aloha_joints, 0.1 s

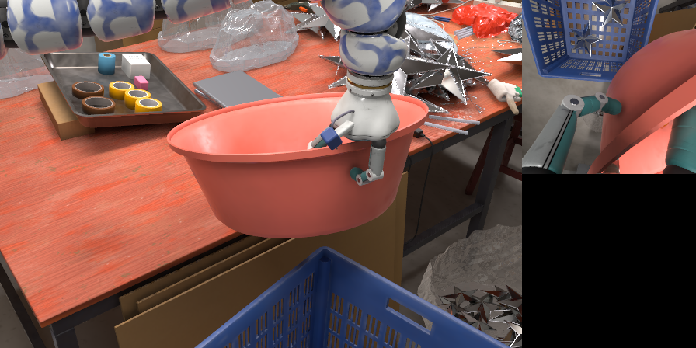R joints 82 27 -28 5 -8 -35 -103, 702 -696 380, -1 -1 -100, 24 97 -1, 68, tips 0 8 128, 46 36 146, -46 36 146. Torso joints 754. Camera 176 -1171 863, 49 67 -56, 80 -59 0
[1.429, 0.476, -0.497, 0.082, -0.137, -0.606, -1.803, 0.48, 0.000, 0.008, 0.128, 0.046, 0.036, 0.146, -0.046, 0.036, 0.146, 0.754]

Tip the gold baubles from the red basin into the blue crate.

[1.451, 0.490, -0.468, 0.084, -0.137, -0.614, -1.812, 0.51, 0.000, 0.025, 0.108, 0.047, 0.027, 0.147, -0.046, 0.026, 0.146, 0.754]
